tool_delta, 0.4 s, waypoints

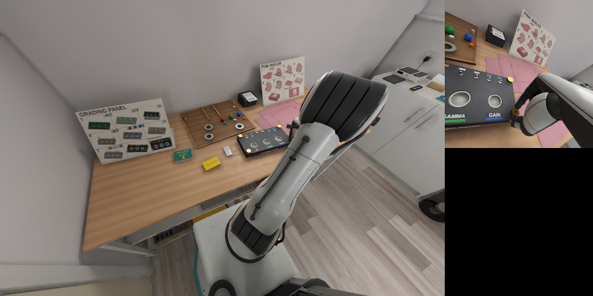R 420 666 615, 1 100 6, 21 -6 98, 9, tips 22 44 177, 22 85 178, 9 63 95, -14 59 84, -31 58 76. Base. Camera 732, 0 78 63, 100 0 0

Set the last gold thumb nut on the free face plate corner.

R500500501500500500505t500496500i499503500m500500500r500500500l501500501 B500500500
